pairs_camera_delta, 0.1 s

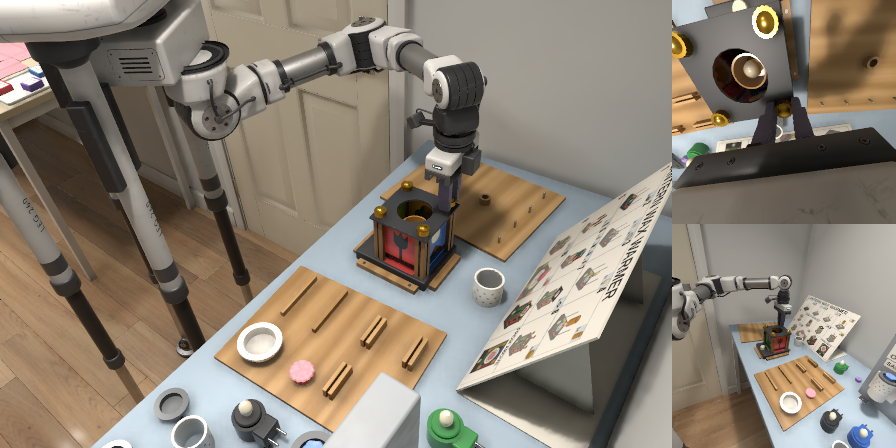R 206 -45 941, 8 75 66, 58 -57 58, 21. Base. Camera 754, -8 -74 -66

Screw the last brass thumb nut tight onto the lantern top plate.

position x=+1 y=-1 z=-1 rotation rx=+1.8 ry=+12.8 rz=+11.1 grip=+12 | base forward=+0 left=+0 turn_left=+0.0
